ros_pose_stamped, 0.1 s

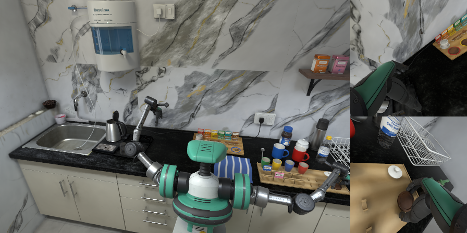R 375 -821 22, 1 -1 -100, 63 -77 2, 61, tips 14 6 124, 24 83 125, 6 83 126, -10 40 66, -21 39 59. L 490 366 308, 0 0 -100, -100 0 0, 96, tips 15 12 123, 21 -106 124, 4 -106 125, -13 -107 122, -28 -104 102. Base. Camera -796 -23 1010, 88 18 -45, 20 -98 -1
right_pose: {position: {x: 0.3746, y: -0.8209, z: 0.0223}, orientation: {x: 0.941, y: 0.337, z: 0.004, w: 0.008}}
right_gripper: {position: 0.0615}
right_thumb: {thumb_x: 0.0140, thumb_y: 0.0063, thumb_z: 0.1240}
right_index: {index_x: 0.0238, index_y: 0.0828, index_z: 0.1254}
right_middle: {middle_x: 0.0060, middle_y: 0.0828, middle_z: 0.1255}
right_ring: {ring_x: -0.0099, ring_y: 0.0400, ring_z: 0.0659}
right_little: {little_x: -0.0213, little_y: 0.0387, little_z: 0.0592}
left_pose: {position: {x: 0.4901, y: 0.3660, z: 0.3075}, orientation: {x: 0.707, y: -0.707, z: 0.001, w: 0.000}}
left_gripper: {position: 0.0960}
left_thumb: {thumb_x: 0.0151, thumb_y: 0.0120, thumb_z: 0.1231}
left_index: {index_x: 0.0211, index_y: -0.1057, index_z: 0.1242}
left_middle: {middle_x: 0.0040, middle_y: -0.1062, middle_z: 0.1253}
left_ring: {ring_x: -0.0125, ring_y: -0.1069, ring_z: 0.1215}
left_little: {little_x: -0.0281, little_y: -0.1044, little_z: 0.1022}
base: {forward: 0.0000, left: 0.0000, turn_left: 0.000}

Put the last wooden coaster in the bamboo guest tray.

right_pose: {position: {x: 0.3748, y: -0.8221, z: 0.0201}, orientation: {x: 0.942, y: 0.336, z: 0.004, w: 0.010}}
right_gripper: {position: 0.0426}
right_thumb: {thumb_x: 0.0149, thumb_y: 0.0117, thumb_z: 0.1245}
right_index: {index_x: 0.0238, index_y: 0.0778, index_z: 0.1254}
right_middle: {middle_x: 0.0060, middle_y: 0.0779, middle_z: 0.1255}
right_ring: {ring_x: -0.0099, ring_y: 0.0400, ring_z: 0.0660}
right_little: {little_x: -0.0210, little_y: 0.0387, little_z: 0.0593}
left_pose: {position: {x: 0.4906, y: 0.3653, z: 0.3076}, orientation: {x: 0.707, y: -0.707, z: 0.000, w: 0.000}}
base: {forward: 0.0000, left: 0.0001, turn_left: 0.000}
